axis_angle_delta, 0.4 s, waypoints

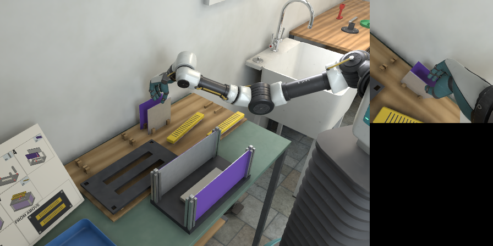R 591 -557 1021, 3 -4 -100, 61 -79 5, 20, tips 15 29 124, 21 64 125, 4 64 125, -13 64 122, -28 67 109. Base. Camera 874 541 1742, -27 -75 -60, -95 32 4

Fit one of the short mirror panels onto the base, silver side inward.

position: 0.1 0.1 -4.1; gripper: 2.0; thumb: 0.0 0.0 0.0; index: 0.0 0.1 0.0; ring: 0.0 0.0 0.0; little: 0.0 0.0 0.0
base: 0.0 0.0 0.0
